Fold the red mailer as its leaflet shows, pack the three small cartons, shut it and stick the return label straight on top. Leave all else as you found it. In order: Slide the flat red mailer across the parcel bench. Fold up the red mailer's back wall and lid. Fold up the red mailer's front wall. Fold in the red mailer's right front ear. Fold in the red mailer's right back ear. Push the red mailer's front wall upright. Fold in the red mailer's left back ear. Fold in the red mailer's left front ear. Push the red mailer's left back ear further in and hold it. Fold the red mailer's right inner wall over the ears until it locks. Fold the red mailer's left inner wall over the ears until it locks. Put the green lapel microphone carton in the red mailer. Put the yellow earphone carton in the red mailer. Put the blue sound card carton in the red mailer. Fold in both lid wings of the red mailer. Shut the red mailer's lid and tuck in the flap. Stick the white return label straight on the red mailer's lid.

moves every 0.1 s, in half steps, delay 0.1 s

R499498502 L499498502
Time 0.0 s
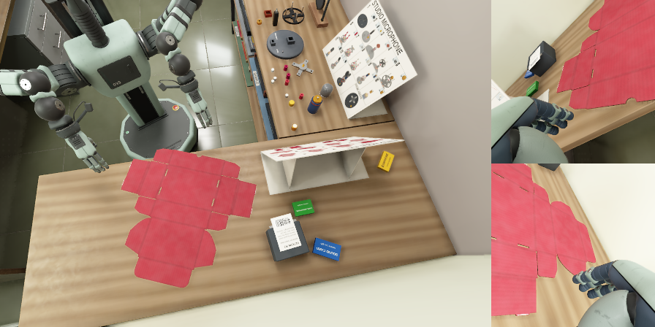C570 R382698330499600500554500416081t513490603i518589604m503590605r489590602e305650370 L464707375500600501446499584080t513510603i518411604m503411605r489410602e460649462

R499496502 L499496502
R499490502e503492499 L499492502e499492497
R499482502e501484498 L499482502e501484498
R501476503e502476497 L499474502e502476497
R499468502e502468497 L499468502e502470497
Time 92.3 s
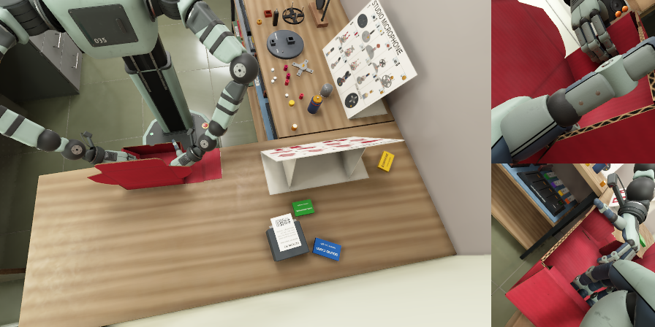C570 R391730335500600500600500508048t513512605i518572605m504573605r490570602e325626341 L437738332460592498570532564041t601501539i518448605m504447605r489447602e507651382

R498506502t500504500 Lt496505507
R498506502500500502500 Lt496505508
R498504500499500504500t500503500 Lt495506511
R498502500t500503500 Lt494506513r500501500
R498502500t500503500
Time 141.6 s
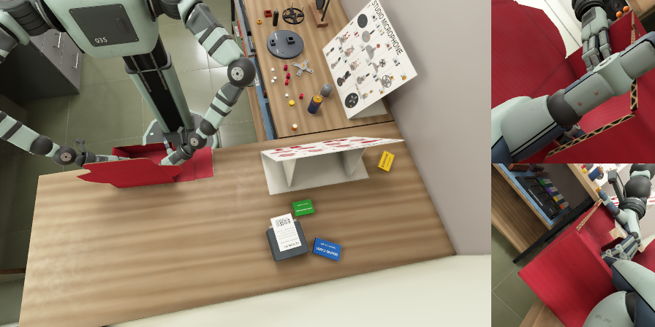C570 R381738335511599499599489508081t513469589i518610590m503611591r489611587e317634345 L428738334460592496569533564042t601503535i518448605m503449605r485445601e505655382

R481502505506502501500t500505504i500495504m500495504r500495504
R484498511517500507500i500495504m500495504r500495504
R491496519531500511500t500503503i500495504m500495504r500495504
R496494522537498508500t500502502i500495504m500495504r500495504
R496492522540498505500i500501499r500495504
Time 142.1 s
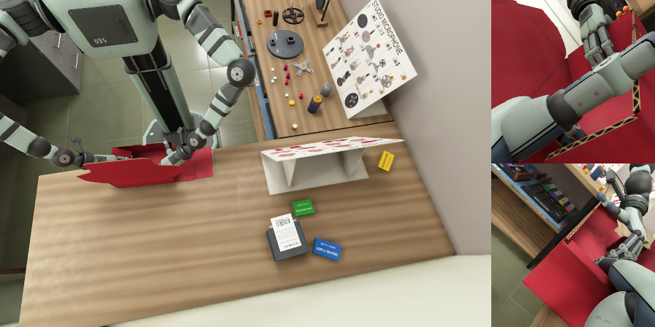C570 R380736337504599514600495507081t513473593i518605594m503605595r490605592e319631344 L428738333460592496569533564041t601503535i518448605m503450604r485445601e505655382

R496490522540498503500t500502501i500502498m500495503r500495504
R498490522536498502500t500503502m500495504r500495504
R497494516524500502500t500503502m501500500r500494504
Rt500503502m501501499r500493504
Rt500503502r500497501
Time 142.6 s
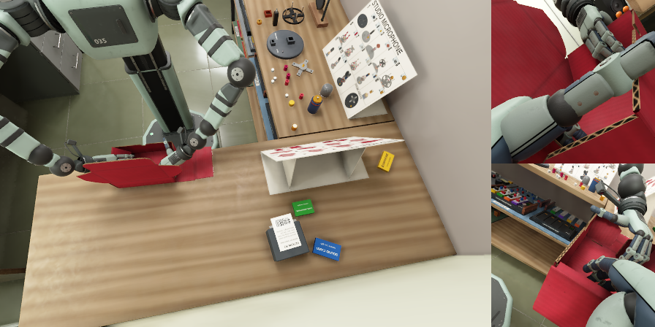C570 R379733342501591540600495507081t513477596i518606593m503600599r489598598e323632342 L428738334460592496569533564041t601503535i518448605m503450604r485445601e505655382

Rt500503502r500499500
Rt500503502
R497502504500500498500t500504502
hold
hold
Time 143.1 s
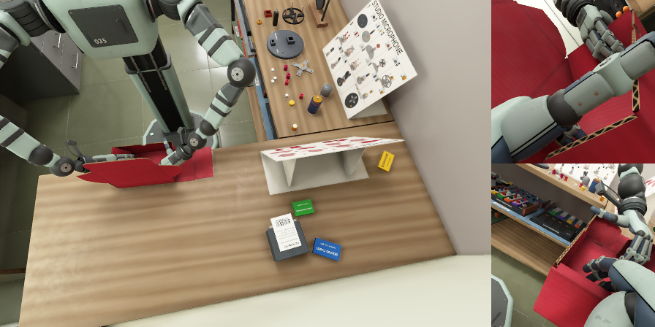C570 R379733342502591541600495507081t513482599i518606593m504602598r489597598e323632342 L428738334460592496569533564042t601503535i518448605m503450604r485445601e505655382

hold
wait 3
R497498504t500503501i500497502m500498501r501502499
R499496504t500513504i500492504m500495502
R502494502t501525505i499487506m500491502
R502490500t501526504i499487505m500491502r500497501
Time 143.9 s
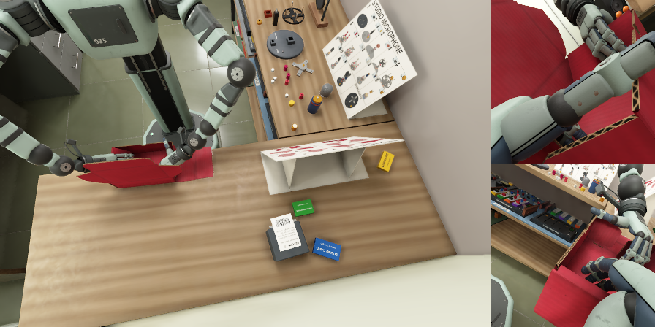C570 R379733342502591541600495507081t513490602i518601596m504599599r490599597e323632343 L428738334460592496569533564042t601503535i518448605m503450604r485445601e505655382

R500490500i500491504r500496501
R500492500t500504501i500498501m500498501r500496502
Rt499492500i500503500m500501501r500498501
Rt499486499i500505499
Rt499490499i500503500m500500502
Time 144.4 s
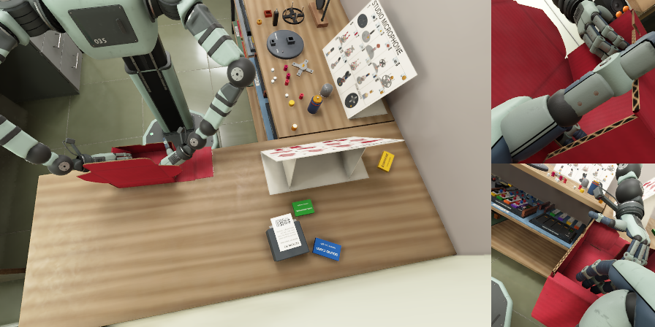C570 R380731342502591541600495507075t513506605i517593600m504594601r490596599e323630343 L428738334460592496569533564042t601503535i518448605m503450604r485445601e505655382

Rt500496500i500500501m500498502
Rt500501500i500498501m500497502
Rt501500500
Rt500497500i500498502m500494503
Rt500501501i500495503m500493502
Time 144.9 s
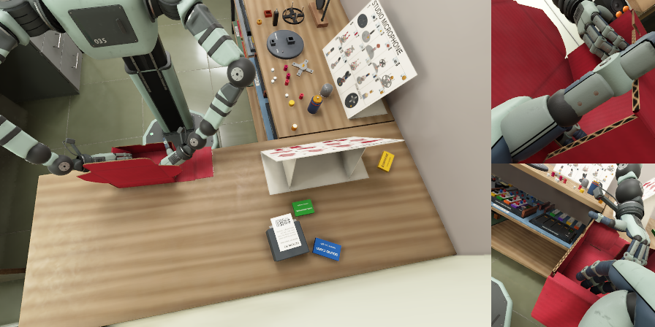C570 R380731342502591541600494507081t513499605i517593601m504592603r490595599e323630343 L428738334460592496569533564042t601503535i518448605m503450604r485445601e505655382

Rm500494502
Rt500504501i500495503m500494501
hold
Rt500502500i500498501
Rt500502500i500497501m500497500
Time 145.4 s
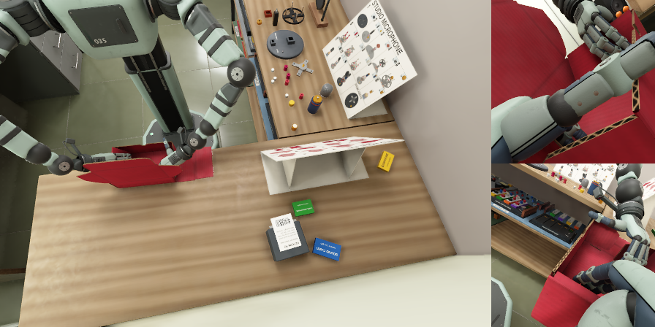C570 R380731342502591541600494507073t513501606i517588604m504586605r490595599e323630343 L428738334460592496569533564042t601503535i518448605m503450604r485445601e505655382

Rt500503500i500497501m500496500
Rm500495500
Rt500502500i500498501
hold
hold
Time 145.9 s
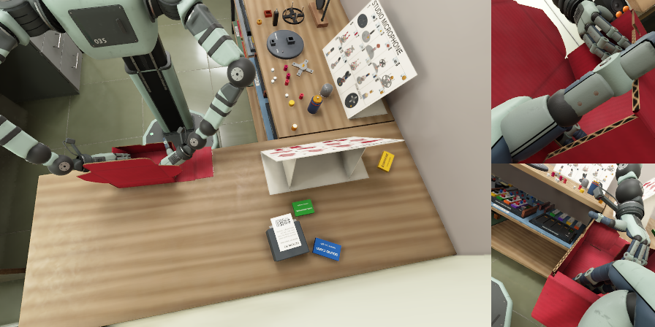C570 R380731342502591541600495507067t513505606i517585606m504583605r490595599e323630343 L428738334460592496569533564042t601503535i518448605m503450604r485445601e505655382

Ri501499500
Rt500501499m500497500
Rt500501500
Ri500501500
Rt500502500i500501500m500496500
hold
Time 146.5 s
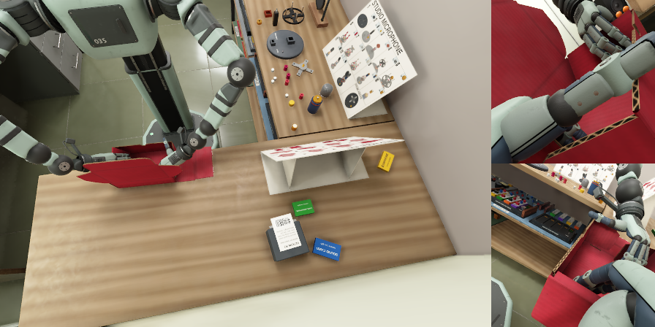C570 R380731342502591541600495507063t513506606i518580607m504582605r490595599e323630343 L428738334460592496569533564042t601503535i518448605m503450604r485445601e505655382

hold
Rm500496500
Rt500501500i500499500
hold
hold
